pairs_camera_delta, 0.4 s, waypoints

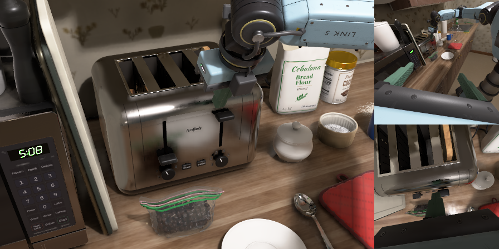R 59 -45 696, -16 50 85, 92 -23 31, 0. L -238 169 159, 50 -17 85, 72 63 -29, 110. Camera 593, -1 -81 -58

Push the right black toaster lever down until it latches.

R: position x=+11 y=+35 z=+37 rotation rx=+0.3 ry=+0.8 rz=-0.4 grip=+1 | L: position x=+0 y=+0 z=+0
